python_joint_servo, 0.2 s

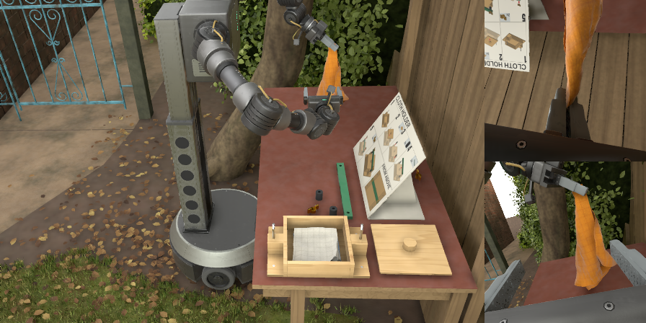R joints 68 60 -103 103 11 49 -115, 470 -179 1090, -2 100 3, 100 2 0, 110. L joints 124 5 -120 133 -64 -43 19, 528 47 1165, 77 -25 -59, 32 95 0, 2. Torso joints 824. Base. Camera 359 -1811 1968, -10 80 -59, 99 9 -5
right.servo_j([1.193, 1.043, -1.793, 1.793, 0.190, 0.857, -2.002])
right.gripper.move(0.110)
left.servo_j([2.161, 0.084, -2.093, 2.316, -1.119, -0.758, 0.324])
left.gripper.move(0.002)
torso.move(0.824)
base.move(0.000, 0.000, 0.000)

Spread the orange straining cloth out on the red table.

right.servo_j([1.192, 1.044, -1.792, 1.793, 0.191, 0.859, -2.002])
left.servo_j([2.144, -0.021, -2.200, 2.338, -1.229, -0.990, 0.553])
left.gripper.move(0.000)
